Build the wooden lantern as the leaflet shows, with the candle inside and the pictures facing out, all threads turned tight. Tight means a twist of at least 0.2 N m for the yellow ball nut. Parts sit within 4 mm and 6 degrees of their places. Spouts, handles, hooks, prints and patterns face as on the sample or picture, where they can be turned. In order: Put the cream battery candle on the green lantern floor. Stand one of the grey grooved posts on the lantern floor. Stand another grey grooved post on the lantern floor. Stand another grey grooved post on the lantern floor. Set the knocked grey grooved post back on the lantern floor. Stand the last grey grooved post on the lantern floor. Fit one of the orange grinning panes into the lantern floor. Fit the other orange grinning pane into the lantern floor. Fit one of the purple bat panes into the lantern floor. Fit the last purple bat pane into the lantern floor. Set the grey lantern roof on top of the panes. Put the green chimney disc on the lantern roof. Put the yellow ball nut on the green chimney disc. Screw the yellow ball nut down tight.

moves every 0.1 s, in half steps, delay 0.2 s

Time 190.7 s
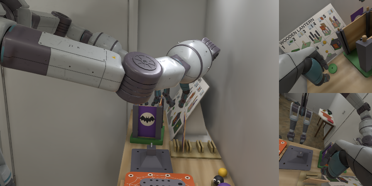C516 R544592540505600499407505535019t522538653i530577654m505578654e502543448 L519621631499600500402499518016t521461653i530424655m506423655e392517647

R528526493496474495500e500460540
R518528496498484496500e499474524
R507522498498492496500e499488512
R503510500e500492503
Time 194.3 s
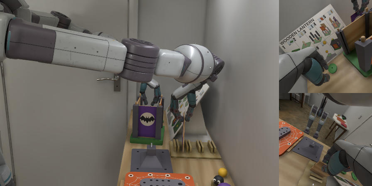C516 R552606538509600499401509511003t521547654i530570655m505570654e501533461 L518621631499600500402499518016t521461653i530424655m506423655e391516648

Rt500503499i500498499m501500500
Rt501511497i500494498m501499499
R500486500t502518494i500489496m501498498
R500466500t502520493i500487495m500495497
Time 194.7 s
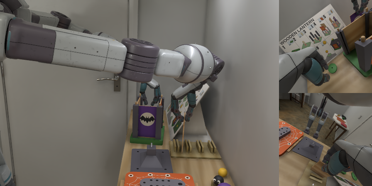C516 R552606538509600499401509511001t521548654i530569655m506569654e501533461 L518621631499600500402499518016t521461653i530424655m506423655e391517648

R500450500500502500500t502518493
R496446499500504503500
R483440500501512506500m500494497e514476465
R464432498503522510500e518480439
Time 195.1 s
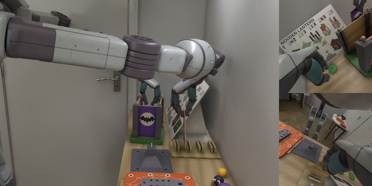C516 R552599538509600499401509512000t522549653i531568655m506569654e502530459 L518621631499600500402499518016t521461653i530424655m506423655e391516648

R449426494503530512500e520488420
R442420494505534516500e516494415
R439420494507536518500e512498417
R440418497507536518500e510498417
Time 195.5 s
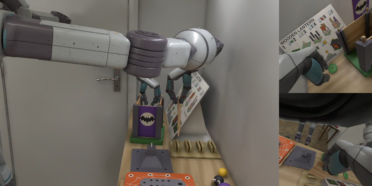C516 R543584537502600499404503528000t521549653i531568655m505569654e506526447 L518621631499600500402499518016t521461653i530424655m506423655e391516648

R437418500508534516500e506498419
R437420500508534516500e503500422
R439418502511536516500e499498424
R439416504512536514500e497496428
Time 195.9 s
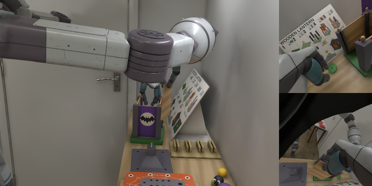C516 R530567537492600504415491551000t521549653i531568655m505569654e508525430 L518621631499600500402499518016t521461653i530424655m506423655e391517648

R440418507512536514500e498496433
R440420510512534514500e496494439
R444420518513534512500e495488446
R445418526514536511500e495482454
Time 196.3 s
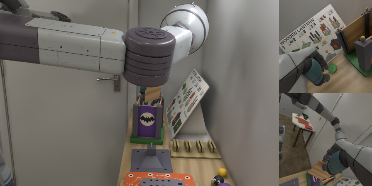C516 R517550539486598514432480571000t521549653i531568655m505569654e508523415 L518621631499600500402499518016t521461653i530424655m506423655e392517648

R451428538514536511500e497484468
R459438552516534509500e499484484
R476464569517534508500e500490503
R493500582517536508500e502504514
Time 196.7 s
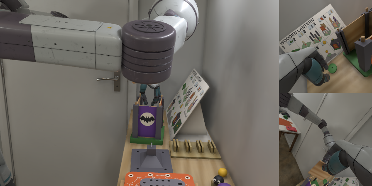C516 R507533546485595526453470583000t521549653i531568655m505569654e507519406 L518621631499600500402499518016t521461653i530424655m506423655e392517648

R510534583518536506500e502516517
R521556576518536503500
R522570564518536503500
R519580554519536502500
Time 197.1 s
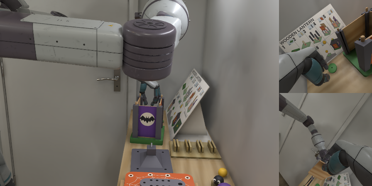C516 R506535562489591539477459588000t521549653i531568655m505569654e507518409 L518621631499600500402499518016t521461653i530424655m506423655e392517648

R514582541517532500500e498514499
R510574527514528498500e500502497
R506568519512524497500e494532498
R503564512511520498500e487578500
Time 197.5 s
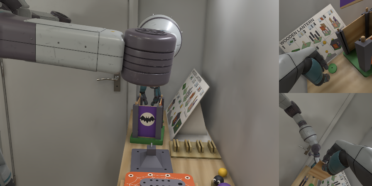C516 R510550573498586551499449586000t521549653i531568655m505569654e507522410 L518621631499600500402499518016t521461653i530424655m506423655e391517648

R502558507508516499500
R502540504506510499500
R500522503
R499508502501502498500t503517494m501493497
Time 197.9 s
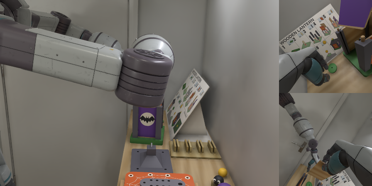C516 R511563576506583556510444582000t521549653i531568655m505569654e505534410 L518621631499600500402499518016t521461653i530424655m506423655e391517648

hold
hold
hold
hold
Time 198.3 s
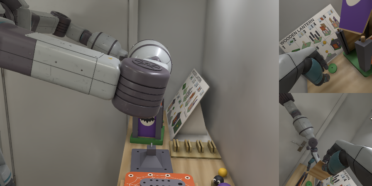C516 R511565576507582556511443582000t522549653i531568655m506569654e504540410 L518621631499600500402499518016t521461653i530424655m506423655e391517648

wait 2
R499506504497504498500
R501514508494506498500
R501516508496506499500
R504512505
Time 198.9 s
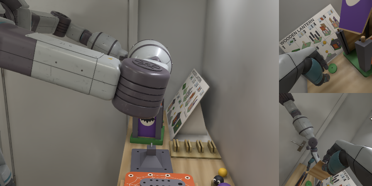C516 R511565576508583556511444582000t522549653i531568655m506569654e504541410 L518621631499600500402499518016t521461653i530424655m506423655e391516648

R502508501
R501506498
R500504497
R500502500496500499500
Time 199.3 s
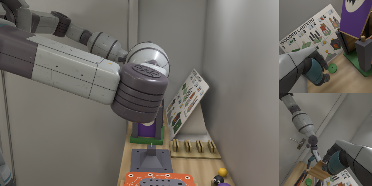C516 R512568578510584554513446583000t522549653i531568655m506569654e503544412 L518621631499600500402499518016t521461653i530424655m506423655e391517648

R501494508487500500500
R502488521480500503500
R503486532474500505500
R506484539469500504500
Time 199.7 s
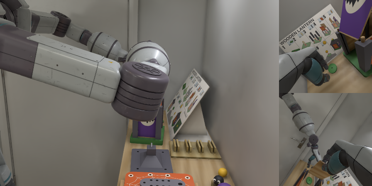C516 R512568577510586550513449585000t522549653i531568655m506569654e504541414 L518621631499600500402499518016t521461653i530424655m506423655e391517648

R506482542468500503500e516408582
R505486544468500503500e508416586
R506490545469500504500e500430590
R506490545470500503500
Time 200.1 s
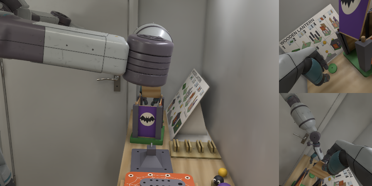C516 R513565584507595532514468593000t522549653i531568655m506569654e508524428 L518621631499600500402499518016t521461653i530424655m506423655e391517648

R506494542473500502500
R505498536479500502500
R503498522487500500500
hold
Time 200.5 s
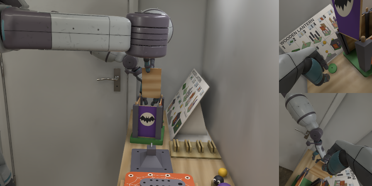C516 R514564593504599511515489598000t522549653i531568655m506569654e507512447 L518621631499600500402499518016t521461653i530424655m506423655e391516648

hold
hold
hold
hold
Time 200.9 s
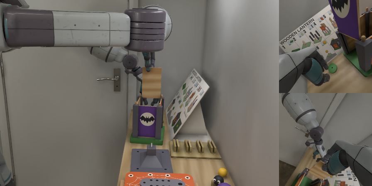C516 R514564595503600505515495599000t522549653i531568655m506569654e506510452 L518621631499600500402499518016t521461653i530424655m506423655e391516648

hold
hold
R501506508496500499500
R501508516492500501500
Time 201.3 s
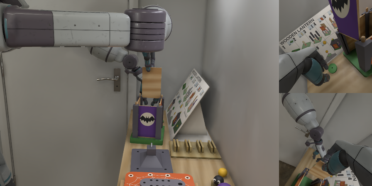C516 R514564595503600505515494599000t522549653i531568655m506569654e506510452 L518621631499600500402499518016t521461653i530424655m506423655e391516648

R498506513493500500500
hold
R500500500
Rt503517494i498487495m500492496
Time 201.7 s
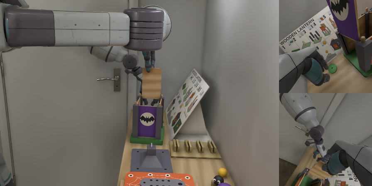C516 R514565597503600501515498599000t522549653i531568655m506569654e505510457 L518621631499600500402499518016t521461653i530424655m506423655e391516648

hold
hold
R500516497502500501500
R500532493504500501500
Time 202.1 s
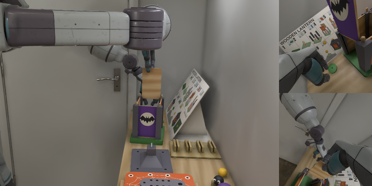C516 R514565597504600501515498599000t522549653i529568655m506569654e505510457 L518621631499600500402499518016t521461653i530424655m506423655e391516648

R502554491e504530485
R501564496e501532496
R500572500e497536500
R502574501e496540502
